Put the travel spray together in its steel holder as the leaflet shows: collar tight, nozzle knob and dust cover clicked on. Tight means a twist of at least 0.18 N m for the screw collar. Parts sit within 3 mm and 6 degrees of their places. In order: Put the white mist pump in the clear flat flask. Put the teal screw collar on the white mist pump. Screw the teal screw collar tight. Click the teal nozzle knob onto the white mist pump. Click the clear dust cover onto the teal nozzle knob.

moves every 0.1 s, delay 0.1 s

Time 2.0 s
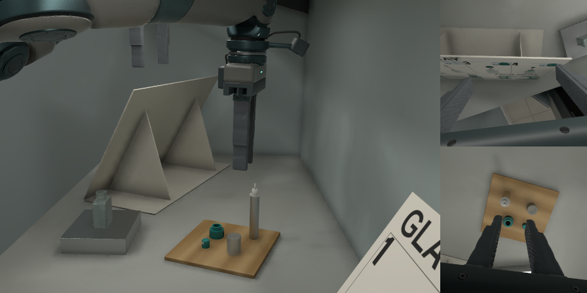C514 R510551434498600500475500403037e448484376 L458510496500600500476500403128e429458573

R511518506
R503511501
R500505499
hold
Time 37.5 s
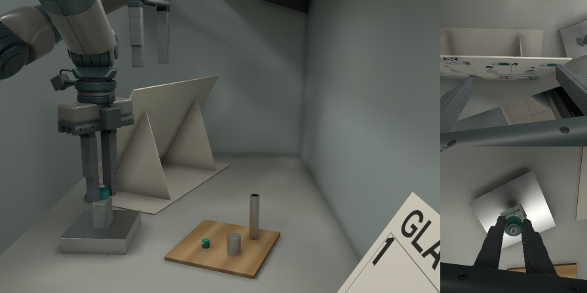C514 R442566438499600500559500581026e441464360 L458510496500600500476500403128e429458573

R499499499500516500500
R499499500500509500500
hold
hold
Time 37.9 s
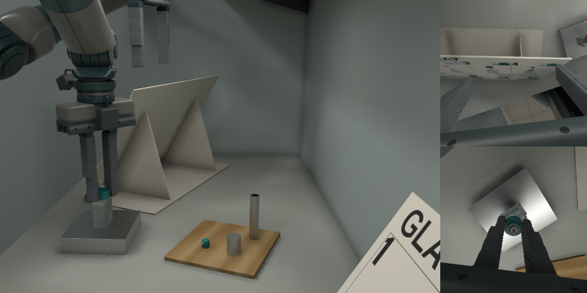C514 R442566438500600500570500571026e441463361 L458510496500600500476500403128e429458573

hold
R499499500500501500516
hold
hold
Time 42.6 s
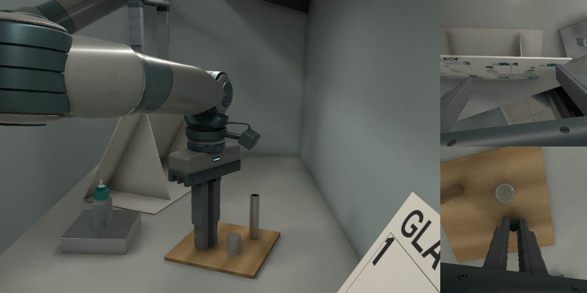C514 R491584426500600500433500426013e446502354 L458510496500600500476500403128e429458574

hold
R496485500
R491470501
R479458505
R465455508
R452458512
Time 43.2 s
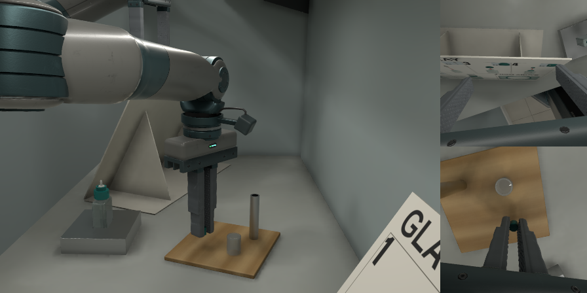C514 R487574427500600500433500426013e446495352 L458510496500600500476500403128e429458574

R446461513
R442465514
R441468514
R440470514
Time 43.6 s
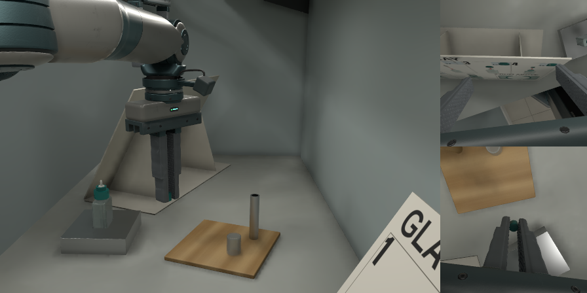C514 R468561431501600500433501426013e444486350 L458510496500600500476500403128e429458574

R441471514e497474506
R445476513e498478509
R453482512
R466493508
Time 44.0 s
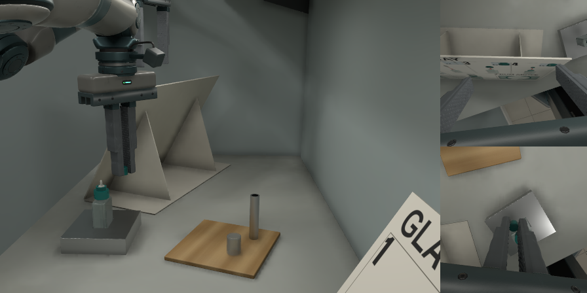C514 R449552436501600500433501426013e443478352 L458510496500600500476500403128e429458573

R479502505
R490507502
R495506500
R498503500
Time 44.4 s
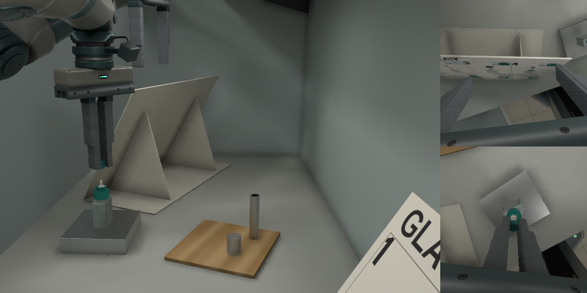C514 R443553438500600500433500426013e444479353 L458510496500600500476500403128e429458573

hold
hold
hold
R498505499
R498511499
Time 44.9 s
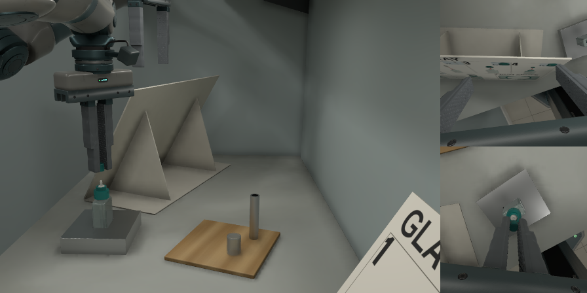C514 R442553438500600500433500426013e444479353 L458510496500600500476500403128e429458573

R498513499
R499510499
R499507500
R499507500
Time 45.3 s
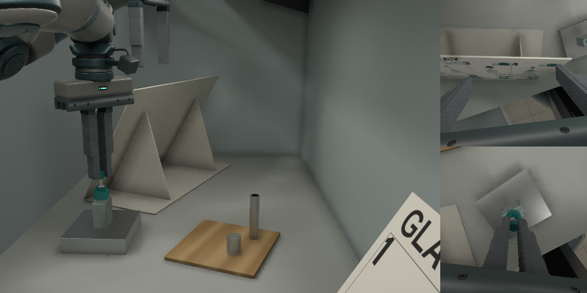C514 R442557438500600500433500426013e444482353 L458510496500600500476500403128e429458573

R499507500
R499508499
hold
hold
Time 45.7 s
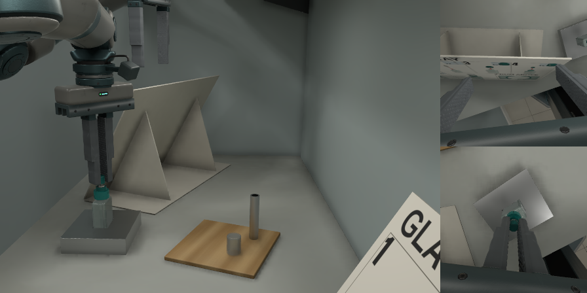C514 R442559438500600500433500426013e445483353 L458510496500600500476500403128e429458573

R499500499
R499497499
R499496499
hold
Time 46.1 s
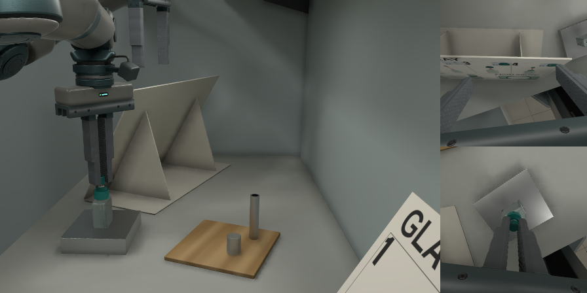C514 R442559438500600500433500426013e445483353 L458510496500600500476500403128e429458573

hold
hold
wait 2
R499500500
R499501500
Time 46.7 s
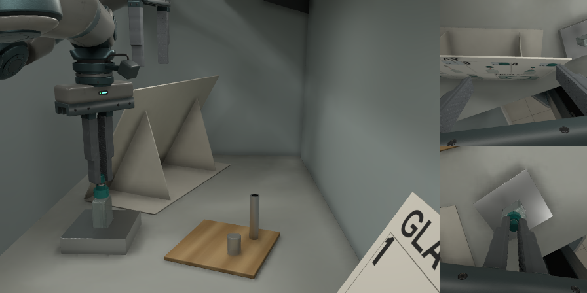C514 R442559438500600500433500426013e445482353 L458510496500600500476500403128e429458573

hold
R499500499500500500516
hold
hold
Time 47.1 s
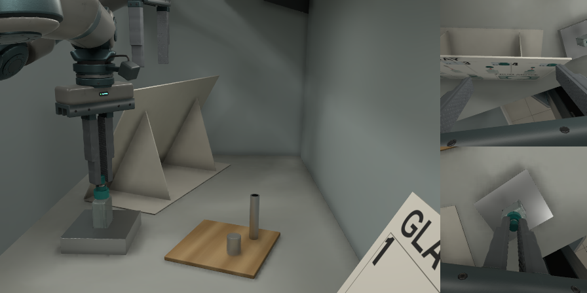C514 R442559438500600500433500426029e445483353 L458510496500600500476500403128e429458573

hold
R499497500500500500517
R500487499
R503477498
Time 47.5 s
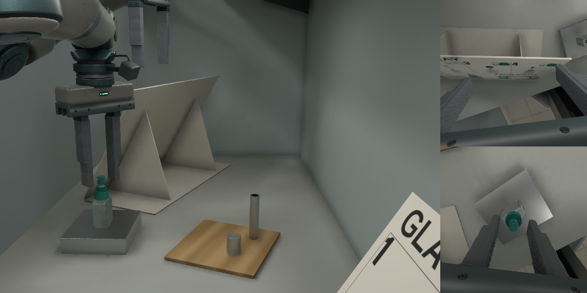C514 R442559438500600500433500426046e444482353 L458510496500600500476500403128e429458573

R515476494
R530483490
R545496486
R555507483e500511492
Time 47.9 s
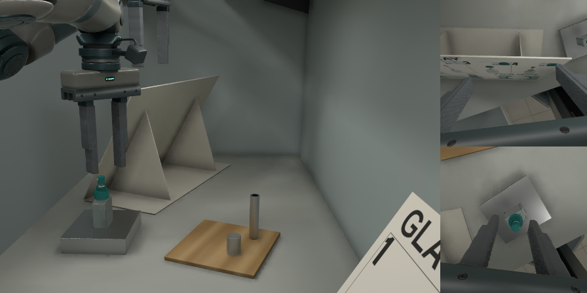C514 R449552436499600500433500426046e443480351 L458510496500600500476500403128e429458573

R559516481500500499500e501514494
R560520481
R559522481
R559522482
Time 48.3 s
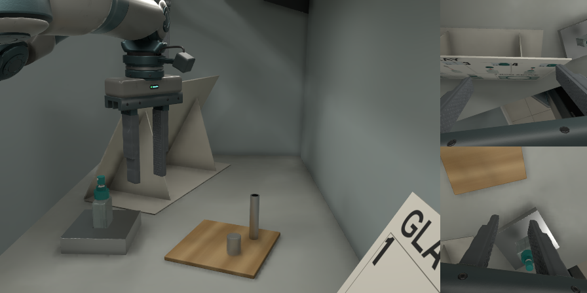C514 R470557430499600500433500426046e444486349 L458510496500600500476500403128e429458573

R559523482
R559524482
R555524483
R549523485
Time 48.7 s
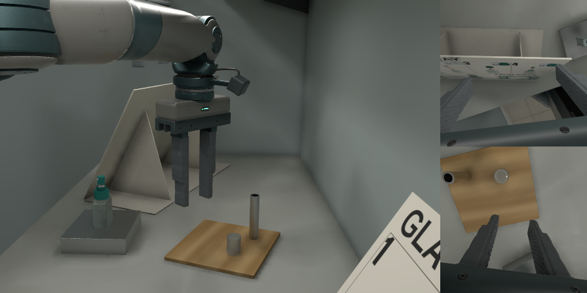C514 R491565424499600500433499426046e446493353 L458510496500600500476500403128e429458574

R535522489
R521520493
R508515497
R502509499
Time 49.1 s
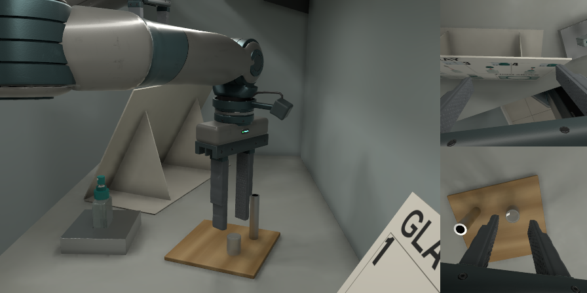C514 R502573421499600500433499426046e447498357 L458510496500600500476500403128e429458574

hold
hold
hold
hold
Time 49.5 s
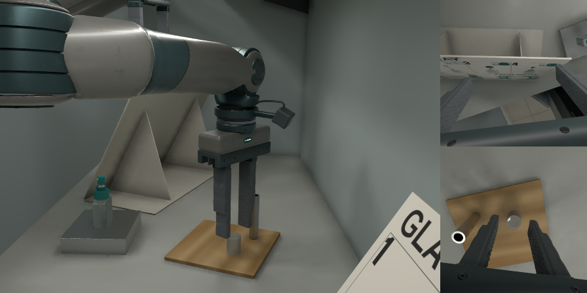C514 R503575421500600500433500426046e447499357 L458510496500600500476500403128e429458574

R499508499
R499516499500500500492
R499521499
R499518500
R498511500
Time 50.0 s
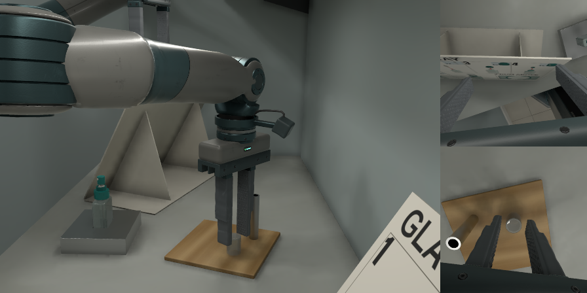C514 R503580421500600500433500426038e447502357 L458510496500600500476500403128e429458574

R498505499
hold
R499499499
R499499500500500500462
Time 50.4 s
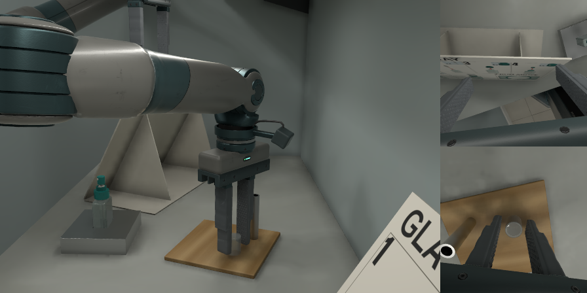C514 R503582421500600500433500426038e447503357 L458510496500600500476500403128e429458574

hold
hold
hold
hold
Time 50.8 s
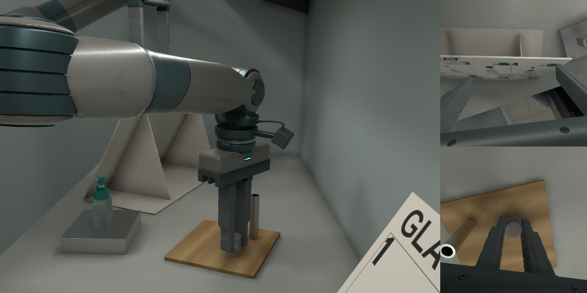C514 R503582421500600500433500426023e447503357 L458510496500600500476500403128e429458574

hold
R496484500
R490469501
R476457505
R460456510
R448460514
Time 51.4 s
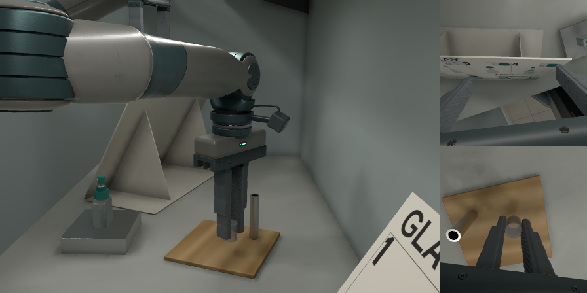C514 R498573422500600500433500426023e446496354 L458510496500600500476500403128e429458574

R441465516
R438470517e495476491
R436472517
R435473517
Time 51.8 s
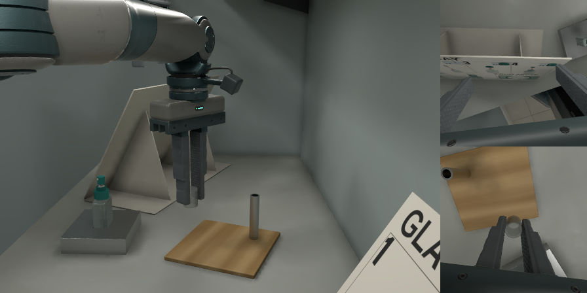C514 R479561428501600500433501426023e444487349 L458510496500600500476500403128e429458574

R435474518
R436475518
R438476517
R445481514
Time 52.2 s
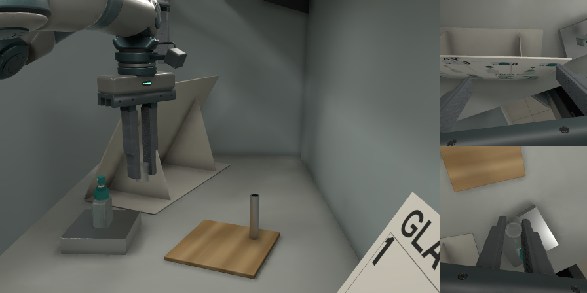C514 R457552434501600500433501426023e443479350 L458510496500600500476500403128e429458574

R455488512e499485510
R471503508e501496507
R484516504e503508505
R493524501
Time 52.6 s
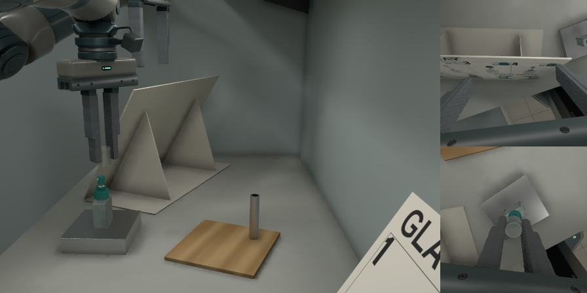C514 R443549437500600500433500426023e443477353 L458510496500600500476500403128e429458573

R497525500
R499518500
R499511500
hold
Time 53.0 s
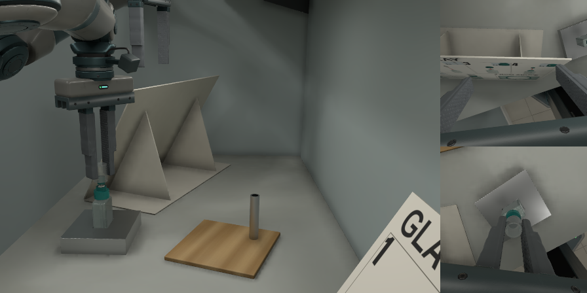C514 R443557438500600500433500426023e444481354 L458510496500600500476500403128e429458573

hold
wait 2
R499500499
R499501499
R499504499
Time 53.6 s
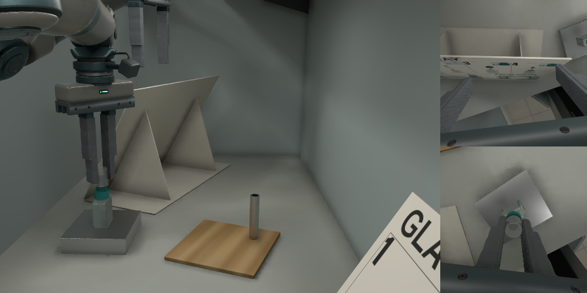C514 R443558438500600500433500426023e444482354 L458510496500600500476500403128e429458573

R499506500
R498508500
R499510500
R499506499
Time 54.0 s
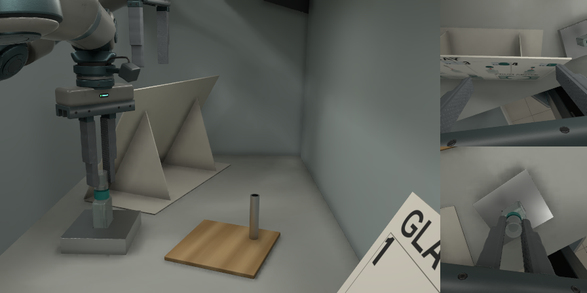C514 R442560438500600500433500426023e445483354 L458510496500600500476500403128e429458573

hold
R499501499
R499497499
hold
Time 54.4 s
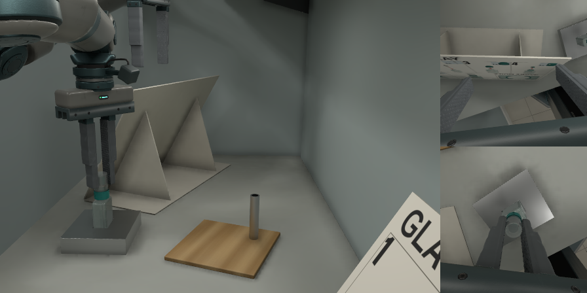C514 R442561438500600500433500426023e445483354 L458510496500600500476500403128e429458573

R499497499
hold
hold
hold
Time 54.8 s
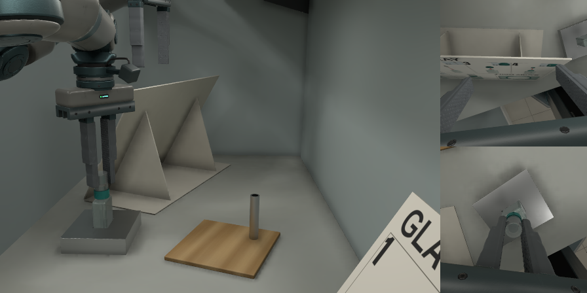C514 R442560438500600500433500426023e445483354 L458510496500600500476500403128e429458573

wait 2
R499501499
hold
R499500499500500500516
hold
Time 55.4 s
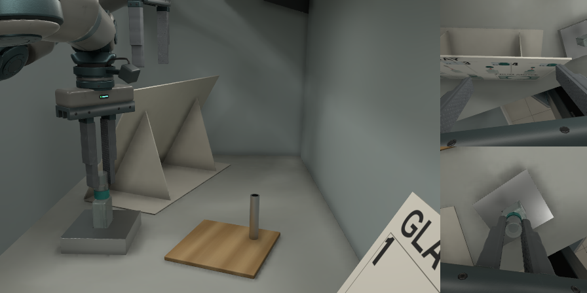C514 R442560438500600500433500426023e445483354 L458510496500600500476500403128e429458573

hold
hold
R499497500500500499531
R499483500
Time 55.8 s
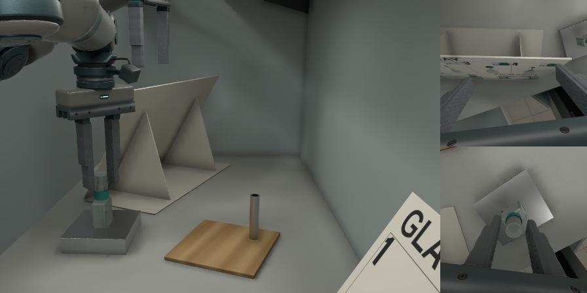C514 R443560438500600500433500426054e445483354 L458510496500600500476500403128e429458573

R497468500
R489456500
R480455499
R475463500
